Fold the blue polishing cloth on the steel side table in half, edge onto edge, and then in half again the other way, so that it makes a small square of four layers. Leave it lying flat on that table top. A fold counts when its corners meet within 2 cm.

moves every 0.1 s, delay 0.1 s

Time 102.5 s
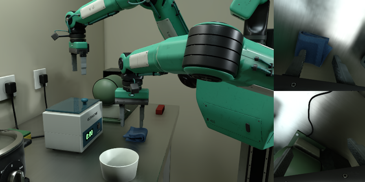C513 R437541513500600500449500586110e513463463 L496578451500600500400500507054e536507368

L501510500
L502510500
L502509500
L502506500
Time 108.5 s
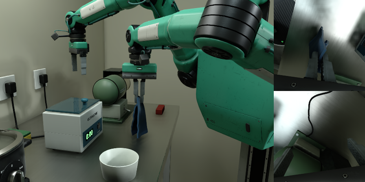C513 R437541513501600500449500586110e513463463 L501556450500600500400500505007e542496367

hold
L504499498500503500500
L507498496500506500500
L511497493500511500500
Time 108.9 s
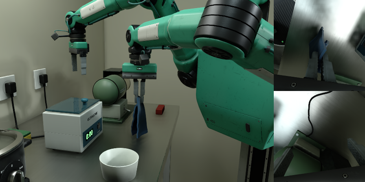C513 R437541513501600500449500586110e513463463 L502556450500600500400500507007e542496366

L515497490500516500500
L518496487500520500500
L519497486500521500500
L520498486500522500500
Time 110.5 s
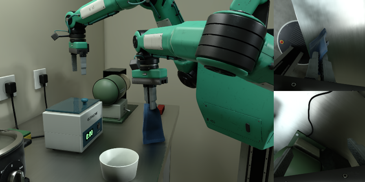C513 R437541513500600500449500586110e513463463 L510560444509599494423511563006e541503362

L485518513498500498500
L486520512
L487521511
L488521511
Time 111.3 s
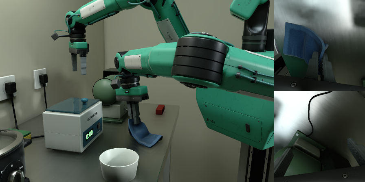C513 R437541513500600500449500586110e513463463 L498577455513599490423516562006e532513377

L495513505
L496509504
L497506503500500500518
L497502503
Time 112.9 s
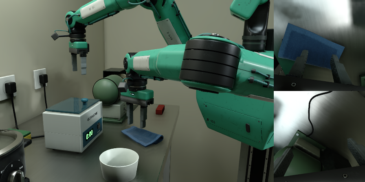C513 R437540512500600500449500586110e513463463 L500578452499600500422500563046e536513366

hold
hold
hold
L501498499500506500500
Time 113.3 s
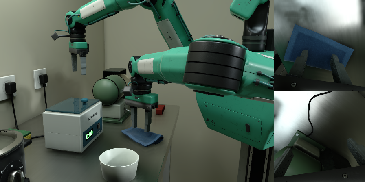C513 R437541513501600500449500586110e513463463 L503580451500600500422500563046e536513364

L501497499500513500500e500500499
L499495498500523500500
L498494497500531500500
L497495496500536500500
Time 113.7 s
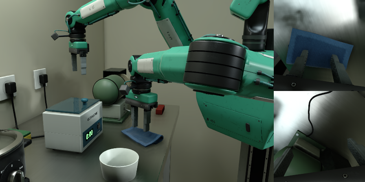C513 R437540513500600500449500586110e513462463 L503579450500600500440500580046e536514363

L496497495500539500500
L495498494499539500500
L495499495499539500500
L496501495500539500500
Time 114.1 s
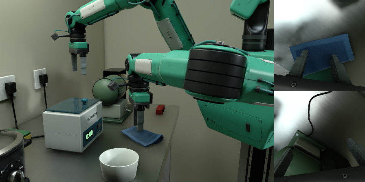C513 R437541513501600500449500586110e513462463 L501578448500600500485500599046e536517362

L496503495500540500500
L496504496500540500500
L498505497500539500500
L499505498500534500500e500506498
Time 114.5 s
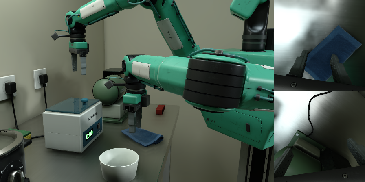C513 R437541513500600500449500586110e513462463 L498579446500600500541500591046e536521361

L500504498499528500500
L501503499499520501500
L501502500500513501500
L501505500500506500500
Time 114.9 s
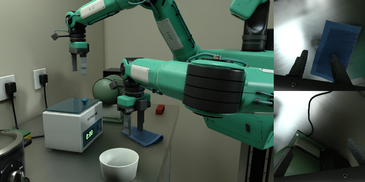C513 R437541513501600500449500586110e513463463 L498581446500600499575500567046e536523361

L502510500
L502511500
L501509500
L501505500
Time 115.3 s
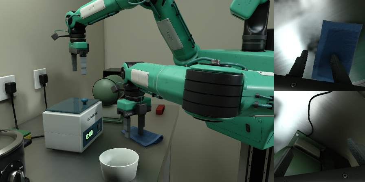C513 R437541513500600500449500586110e513463463 L498586446500600499578500562046e535525361

L502503500500500500490
L504501501
L505500502500500500484
L506500503
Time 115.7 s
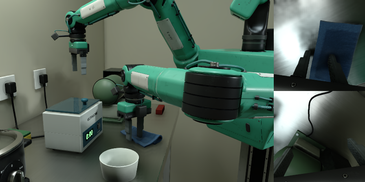C513 R437540513500600500449500586110e513462463 L498587446500600499578500562036e535526361

L506500504500500500490
L507500505500500500490
L507500504500500501493
L506500503500500501493
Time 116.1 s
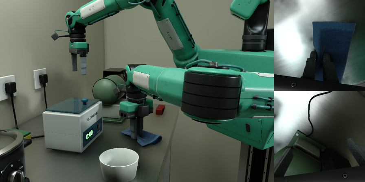C513 R437541513501600500449500586110e513463463 L500587448500600499578500562007e535526362

L504500501
L503500501
L503500501
L503500501
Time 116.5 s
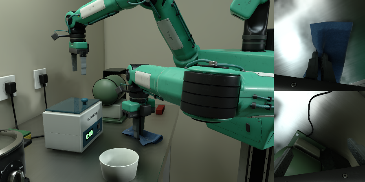C513 R437541513501600500449500586110e513463463 L501587449500600499578501562007e535526362

L503499501
L503491501500499500500
L504482502501498499500
L508477506504496496500
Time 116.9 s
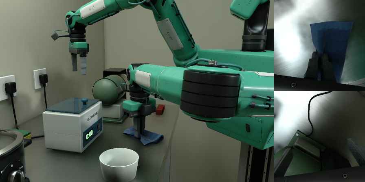C513 R437541513501600500449500586110e513463463 L502584449500600499578501563007e535524363

L512478510506493493500
L516483515508491491500
L518488519509489490500
L520495520509488491500
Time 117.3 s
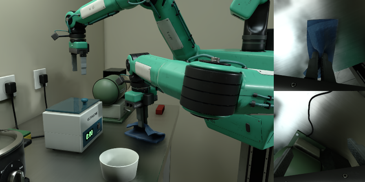C513 R437540513500600500449500586110e513463463 L507577455510599509570486570007e535525363

L519500518508489493500
L513501512505493496500
L505500504502497499500
hold
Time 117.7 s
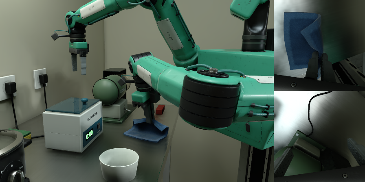C513 R437541513501600500449500586110e513463463 L513576461516597520559475577007e535529362

hold
hold
hold
L498499496496498504500
L494499492491496508500
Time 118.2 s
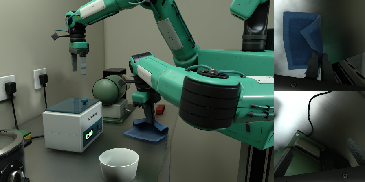C513 R437541513501600500449500586110e513463463 L513576461516597520559474577007e535529362

L490499489487494510500
L488500487484493511500
L488503485483494511500e500470515
L491505486484496510500e500474515
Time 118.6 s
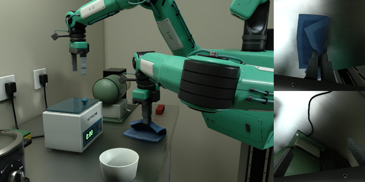C513 R437540513500600500449500586110e513463463 L508577457502600504554496584006e534520366

L495508490489498507500e499487512
L498510494494500504500e498499507
L501511499499500501500
L504512503504500498500
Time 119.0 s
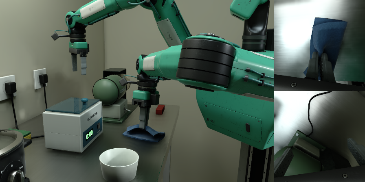C513 R437541513501600500449500586110e513463463 L505580452492599486551516585006e534513371

L505511506508500496500
L505509506509500495500
L504504504506500496500
hold
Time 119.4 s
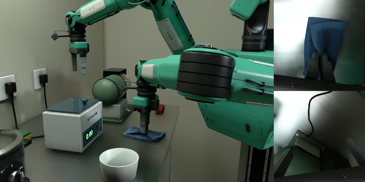C513 R437541513500600500449500586110e513463463 L507585454497600495551506586006e534519368

hold
hold
L500501498502500500509
L499501496503500499523
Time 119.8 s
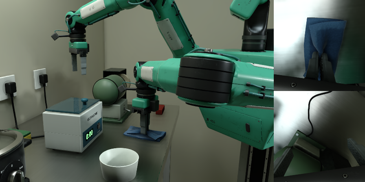C513 R437541513500600500449500586110e513463463 L507585455498600497551503586006e534520368

L498501494
L497500493501500499511
L497500493
L498499494500500500506
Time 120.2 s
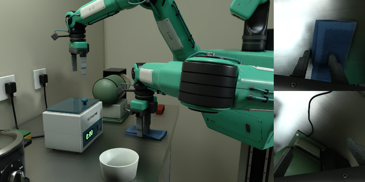C513 R437541513500600500449500586110e513463463 L506586453500600500551500586040e534522365

L499499495
L499498496
L500493498
L501488499500499500500
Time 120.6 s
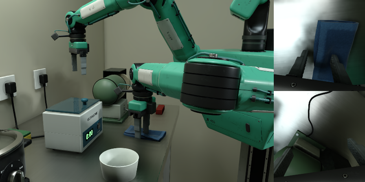C513 R437541513500600500449500586110e513463463 L504586451500600500551500586046e535522363

L502489500500495500500
L502493500500489500500
L501494500500480501500
L501493501500472501500
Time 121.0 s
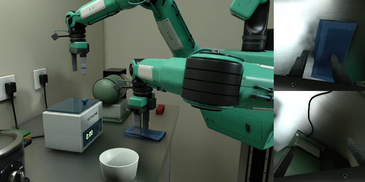C513 R437541513500600500449500586110e513463463 L504582451500600500544500590046e535520363

L503492502500468500500
L504492502500466500500
L504492503500466500500
L504493505501466500500
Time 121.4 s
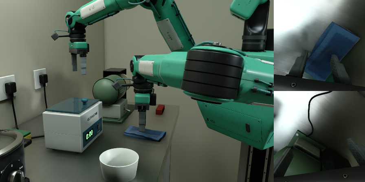C513 R437541513501600500449500586110e513463463 L505579452500600499495501600046e536515364

L505496506501465500500e500490506
L505500506500465500500
L505503506500465500500
L504504505500466500500
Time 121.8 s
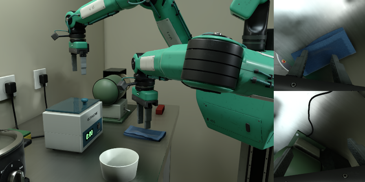C513 R437540513500600500449500586110e513462463 L506578454500600500448500585046e536512367

L503505502500470500500
L502505501500475500500
L502503500500482500500
L502502500500489501500
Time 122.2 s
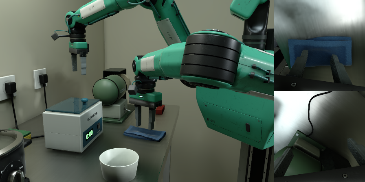C513 R437541513501600500449500586110e513462463 L507581455500600499418501557046e536510368

L502501500500495501500
hold
hold
L501498499501505500500
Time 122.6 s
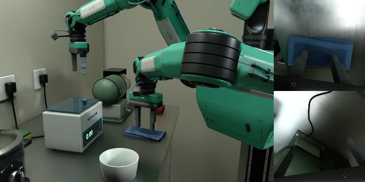C513 R437541513500600500449500586110e513462463 L507581455500600499414500551046e536510368

L500497499501512500500
L500497498500520500500
L500497497500527500500
L500497496500532500500
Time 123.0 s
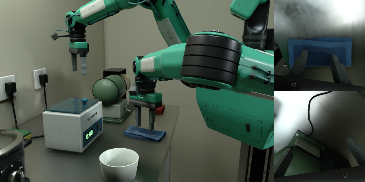C513 R437541513500600500449500586110e513462463 L507581455500600500423500564046e536511367

L499497495500534500500
L499498495500534500500e500506497
L498498495500535500500e500506497
L499499495500535500500e500507496
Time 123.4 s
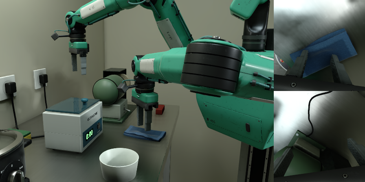C513 R437541513501600500449500586110e513463463 L506580453500600500462500592046e536514365

L499500495500535500500
L499501496500534500500
L499501496500534500500
L500502497500530500500
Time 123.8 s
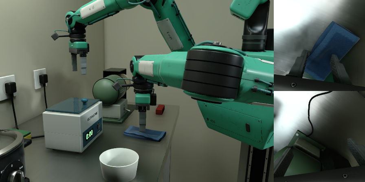C513 R437540513500600500449500586110e513463463 L505580451501600500512500599046e536517364

L500502498500525500500
L501501499500518500500
L501501499500511500500
L501505499
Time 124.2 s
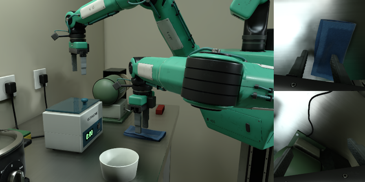C513 R437541513501600500449500586110e513463463 L504581451501600500547499588046e535520363

L501509500500501501500
L502509500
L502507500
L502505500
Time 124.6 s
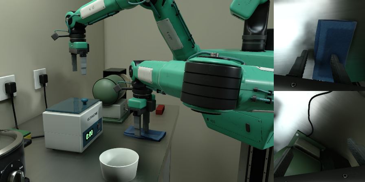C513 R437541513501600500449500586110e513463463 L504584451500600500551500586046e535522363

L502503501500500500490
L502501502
L503499503500500500478
L504499505
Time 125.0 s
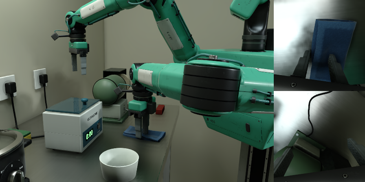C513 R437541513500600500449500586110e513463463 L505586451500600500551500586036e535523363

L505499506500500500490
L505499506500500500490
L505499505500500500493
L504499504500500500493
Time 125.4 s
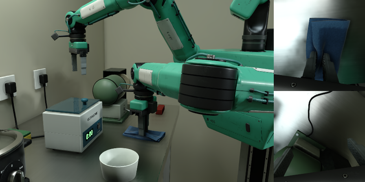C513 R437541513500600500449500586110e513463463 L506586454501600500551500586006e534523365

L503499503
L503499502
hold
L502499501500500500490
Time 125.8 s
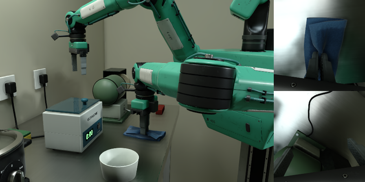C513 R437541513501600500449500586110e513463463 L507586455501600500551500586006e534523366

L502498501
L503491502
L504483503500498500500
L506480506502496500500
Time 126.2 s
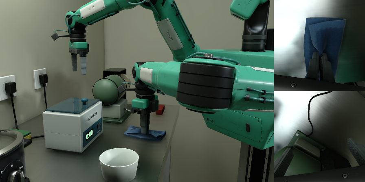C513 R437541513501600500449500586110e513463463 L507584456501600500551500586004e534521367

L509481510503494499500
L511486512504493498500
L511492513504493498500
L508496509503495498500
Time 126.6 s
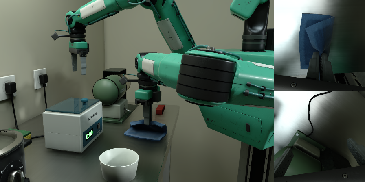C513 R437540513500600500449500586110e513463463 L510577459502600503544496590004e534519368

hold
hold
hold
hold
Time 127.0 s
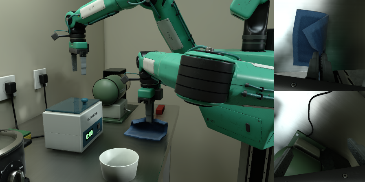C513 R437541513501600500449500586110e513463463 L512576462504600506540493591004e533519368

L499500496495498503500e501489503
L496500492490496506500
L495502489488495506500
L495504487488495505500
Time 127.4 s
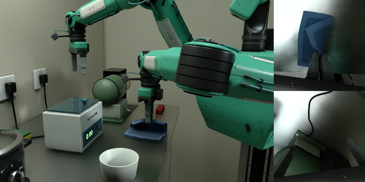C513 R437541513500600500449500586110e513463463 L510577459498600495536506593004e534514372

L496508488490497504500
L497510491494499503500
L500512496499499500500
L502512500504500499500
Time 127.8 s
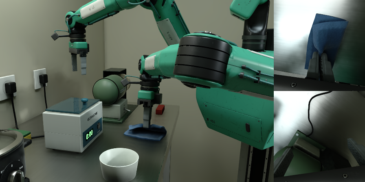C513 R437541513500600500449500586110e513463463 L509581455494599485533516593004e533512374

L502511502508500497500
L502509503510500497500
L502505502507500498500
hold
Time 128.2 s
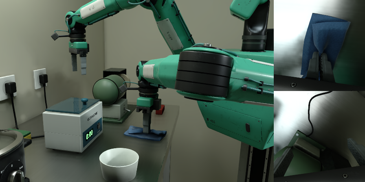C513 R437541512501600500449500586110e513463463 L509586456498600497534504594004e533519369

hold
L501500498502499499510
L501500496503499498523
L500500493503500498500
